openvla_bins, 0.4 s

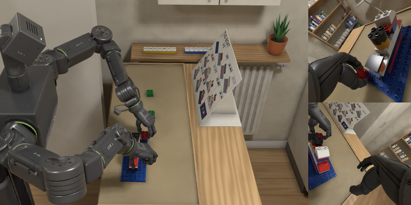R -42 211 1332, -2 77 64, 92 -25 32, 50, tips 12 7 104, 20 70 106, 5 70 105, -9 34 55, -18 33 50. L -37 132 1593, -1 77 64, -86 -34 39, 25, tips 13 -19 104, 20 -57 105, 5 -57 105, -8 -35 47, -18 -35 43. Base. Camera 1172, 1 -77 -64

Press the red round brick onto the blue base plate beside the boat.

128 128 128 128 128 128 159 128 128 128 128 128 128 128 128 128 128 128 128 128 128 128 127 131 130 128 128 128 34 128 128 128 128 128 128 128 128 128 128 127 127 128 128 128 128 128 128
